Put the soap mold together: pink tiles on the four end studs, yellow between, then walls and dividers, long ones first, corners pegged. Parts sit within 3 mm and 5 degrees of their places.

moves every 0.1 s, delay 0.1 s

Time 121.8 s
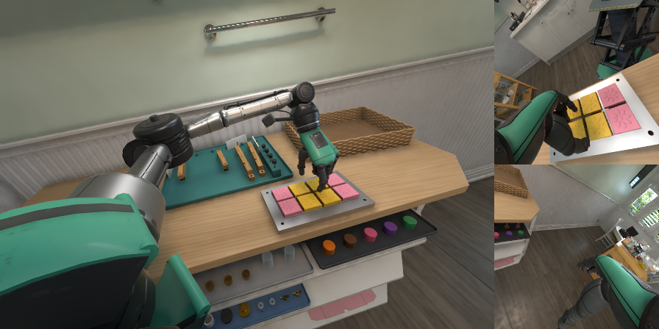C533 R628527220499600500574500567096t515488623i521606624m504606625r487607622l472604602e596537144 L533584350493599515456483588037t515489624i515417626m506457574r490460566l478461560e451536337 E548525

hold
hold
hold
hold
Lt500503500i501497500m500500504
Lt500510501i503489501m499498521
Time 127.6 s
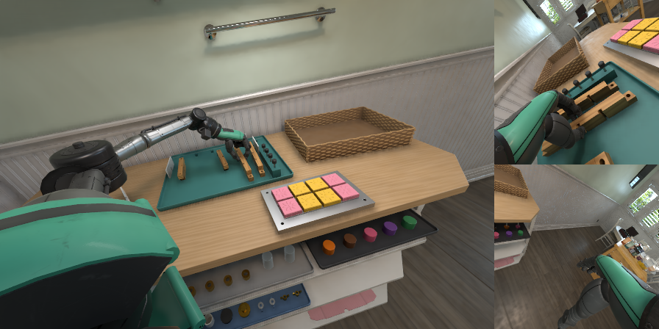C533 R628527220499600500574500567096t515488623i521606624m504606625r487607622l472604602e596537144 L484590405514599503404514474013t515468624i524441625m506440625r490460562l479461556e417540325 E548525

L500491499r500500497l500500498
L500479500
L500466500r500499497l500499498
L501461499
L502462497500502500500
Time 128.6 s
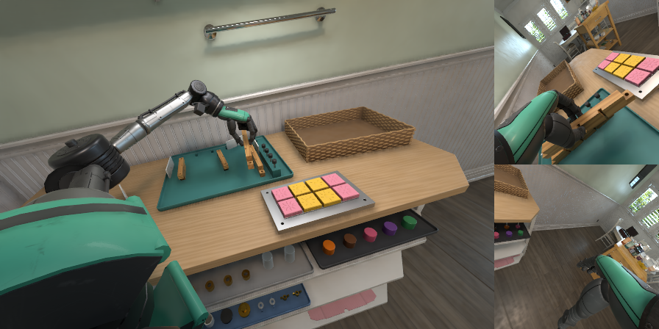C533 R628527220499600500574500567096t515488623i521606624m504606625r487607622l472604602e596537144 L493570392514599500401514501013t515468624i523440625m506441625r490459557l479459552e419538325 E548525

L538499449499532500500
L538499449499533500500
L539500449499533500500e522497512
L539500449499533500500
L539499449499533499500
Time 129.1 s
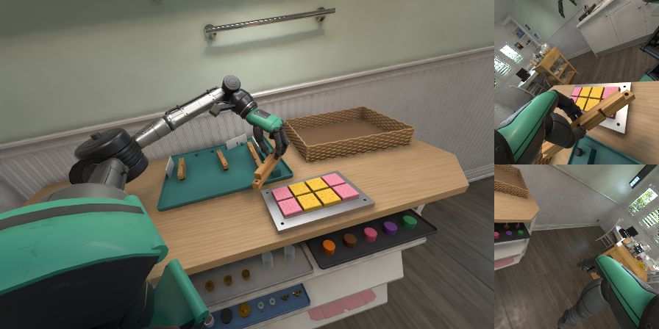C533 R628527220499600500574500567096t515488623i521606624m504606625r487607622l472604602e596537144 L513569364511599492420514558013t515468624i523440625m506441625r490457556l478458551e427538330 E548525

L538502449499533500500
L538503449500533500500
L535512453500530500500e540502509
L531523459499526500500e537504506
L521524471499518499500
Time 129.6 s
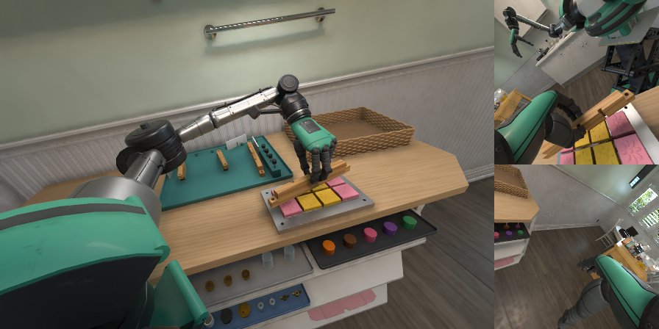C533 R628528220499600500574500567096t515488623i521606624m504606625r487607622l472604602e596537144 L532574338505599487467514593013t515468624i523440625m506441625r490457556l478458551e447539337 E548525

L511518484500510499500
L504508494
L501502498
hold
hold
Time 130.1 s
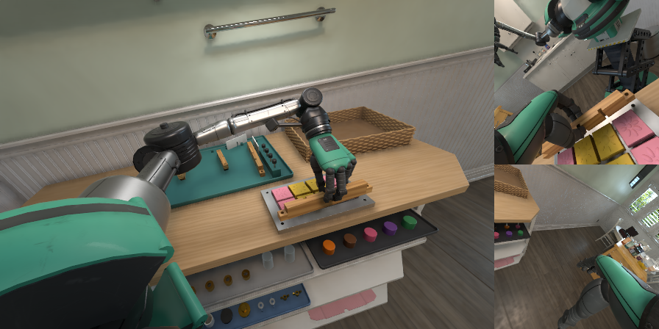C533 R628527220499600500574500567096t515488623i521606624m504606625r487607622l472604602e596537144 L537580331504599486480514597013t515468624i523440625m506441625r490457556l478458551e455541338 E548525

L500500500501502501500
L500502500502503502500
L501506499502503501500
L500510499
L500512499t500483495
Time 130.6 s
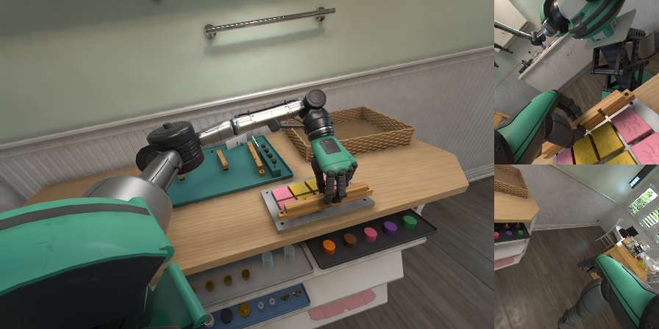C533 R628527220499600500574500567096t515488623i521606624m504606625r487607622l472604602e596536144 L537582331502599488483512598013t516468624i523440625m506441625r490457556l478458551e456541338 E548525

L499512500
L500508500
L500504500
hold
hold
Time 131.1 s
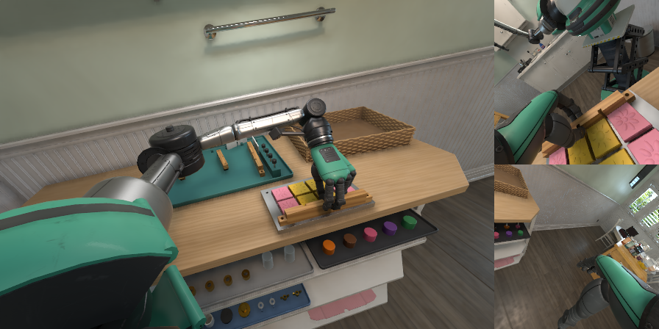C533 R628527220499600500574500567096t515488623i521606624m504606625r487607622l472604602e596537144 L537587331502599488483512598012t515468624i523441625m506441625r490457556l478458551e456543338 E548525

L499501500t501487496i499506498m500505498
Lt500496499i500502499m500502499
Lt500501500i500499500m500499500
Lt500502500i500499500m500499500
Lt500502500i500498500m500498500
L500500500t500502500i500498500m500498500
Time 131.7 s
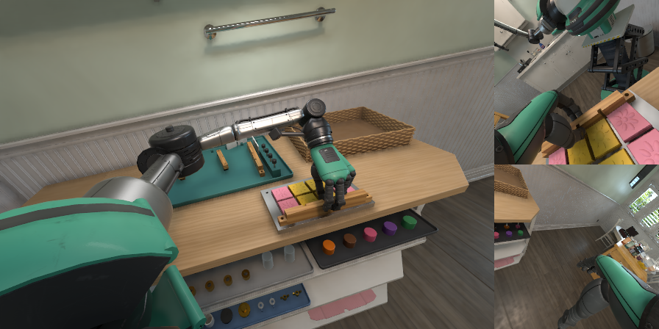C533 R628527220499600500574500567096t515488623i521606624m504606625r487607622l472604602e596537144 L537587331502599488483512598016t515470624i524439625m506439625r490457556l478458551e456543338 E548525

Lt500505500i500494500m500494500r500501501l500501501
Lt500503500r500501502
Lr500502506l501502505
Lr500501504l500501504
L500498500r500503504l501501506
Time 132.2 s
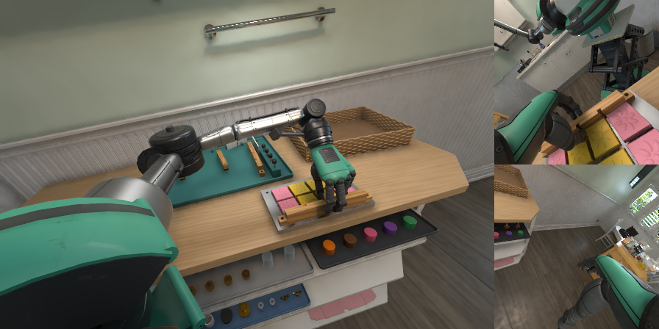C533 R628527220499600500574500567096t515488623i521606624m504606625r487607622l472604602e596536144 L537587331502599488483512598026t514474624i524433625m506433625r490459560l479460554e456543338 E548525

L500494500r500502503l500501504
L499488500r500501503l501501504
L498477502500499500500r500500502l500500502
L497467507500496501500e497487500
L490470520499489502500r500499501e489488499
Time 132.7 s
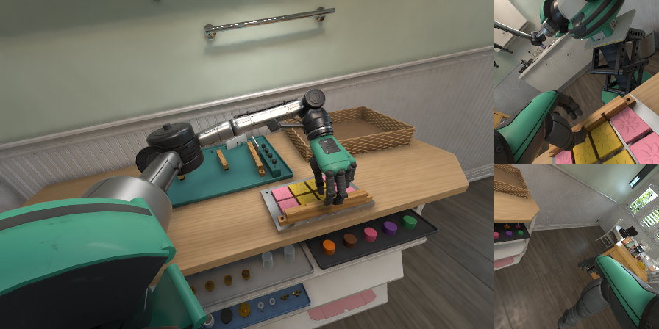C533 R628527220499600500574500567096t515488623i521606624m504606625r487607622l472604602e596536144 L537580332502599488482512598026t515474624i524432625m506433625r490461564l479461559e456542338 E548525

L482480533498481502500r500499501e480493498
L475490545496475502500r500499501
L472497552496471502500
L471500555496469502500r500500501
L470500554496469502500
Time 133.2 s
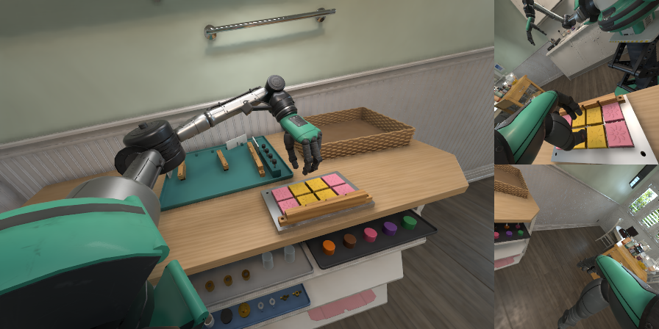C533 R628528220499600500574500567096t515488623i521606624m504606625r487607622l472604602e596537144 L526572353504599484442515580026t515474624i524432625m506433625r490460565l479461560e446539337 E548525

L470500554496469501500
L470500554496469501500e488498497
L470500554496469500500e491496498
L470500554496469500500
L470501554497469499500
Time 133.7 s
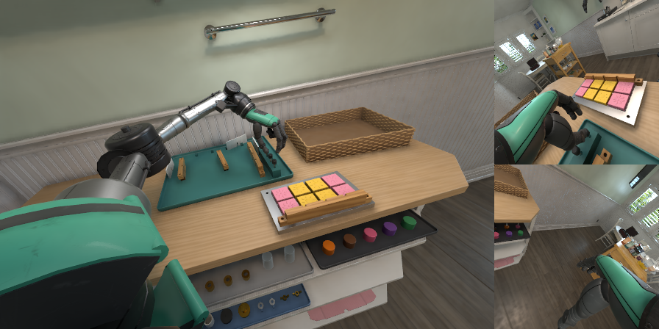C533 R628528220499600500574500567096t515488623i521606624m504606625r487607622l472604602e596536144 L510572383513597479408520533026t515474624i524432625m506433625r490460566l479461560e438538335 E548525

L471500553497470498500
L473502548497472499500
L477504541498476499500
L485508528500484499500
L493510515500491500500
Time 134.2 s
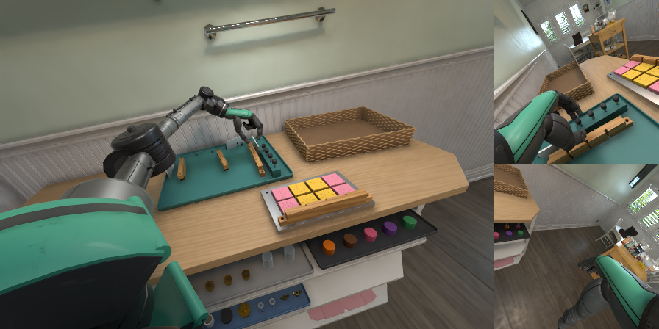C533 R628527220499600500574500567096t515488623i521606624m504606625r487607622l472604602e596537144 L496574409526595482404523482026t515474624i524432625m506433625r490460566l479461560e441539336 E548525

L498507506
hold
L501500500501500500500
hold
hold
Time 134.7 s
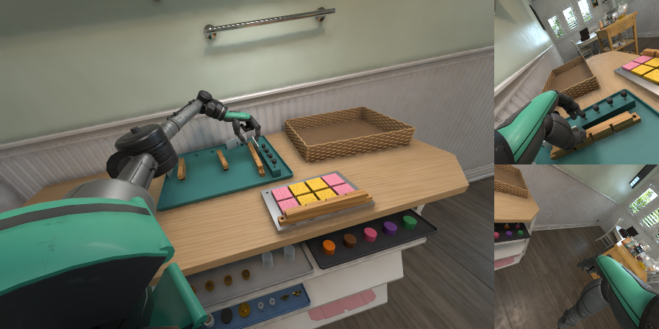C533 R628527220499600500574500567096t515488623i521606624m504606625r487607622l472604602e596537144 L495576412527595484405523477026t515474624i524432625m506433625r490460566l479461560e442540336 E548525

L499502499
L499505499501501499500
L499509499
L500514500
L500517500
